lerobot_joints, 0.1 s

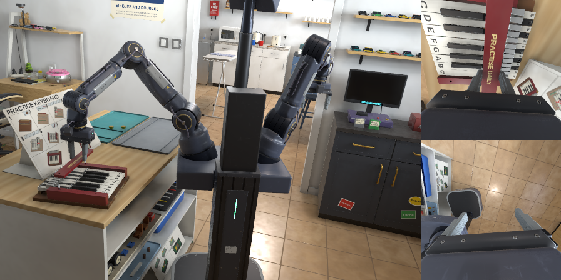R joints 32 -9 2 104 -17 75 -27, 285 -426 1108, 0 0 -100, 0 -100 0, 110. L joints 78 25 -58 91 43 65 24, -123 607 963, 7 4 -100, 15 99 5, 37. Torso joints 536. Base. Camera -1402 216 1544, 93 -8 -35, -5 -100 8
{"right_j1.pos": 31.9, "right_j2.pos": -8.8, "right_j3.pos": 2.0, "right_j4.pos": 103.8, "right_j5.pos": -17.5, "right_j6.pos": 75.5, "right_j7.pos": -26.9, "right_grip.pos": 100, "left_j1.pos": 77.9, "left_j2.pos": 25.3, "left_j3.pos": -58.3, "left_j4.pos": 91.5, "left_j5.pos": 43.5, "left_j6.pos": 65.5, "left_j7.pos": 24.2, "left_grip.pos": 34, "t1.pos": 536.0, "forward.pos": 0.0, "left.pos": 0.0, "turn_left.pos": 0.0}

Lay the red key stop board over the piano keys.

{"right_j1.pos": 31.9, "right_j2.pos": -8.8, "right_j3.pos": 2.0, "right_j4.pos": 103.8, "right_j5.pos": -17.5, "right_j6.pos": 75.4, "right_j7.pos": -26.9, "right_grip.pos": 100, "left_j1.pos": 81.2, "left_j2.pos": 27.4, "left_j3.pos": -57.0, "left_j4.pos": 90.0, "left_j5.pos": 45.3, "left_j6.pos": 65.8, "left_j7.pos": 22.2, "left_grip.pos": 25, "t1.pos": 536.1, "forward.pos": -0.2, "left.pos": 0.0, "turn_left.pos": 0.0}
